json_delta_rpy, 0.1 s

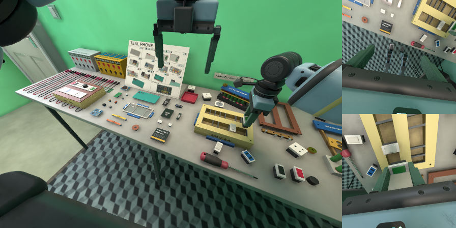R 607 -187 109, 0 0 -100, 99 -11 0, 43. L 514 71 332, 0 0 -100, 0 -100 0, 110. Base. Head 15 44. Camera 206 21 458, 70 19 -69, 26 -97 0

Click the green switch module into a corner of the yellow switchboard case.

{"right": {"position": {"x": 14.5, "y": -5.3, "z": -1.4}, "rotation": {"roll": 0.1, "pitch": 0.0, "yaw": -0.2}, "grip": 0.30}}
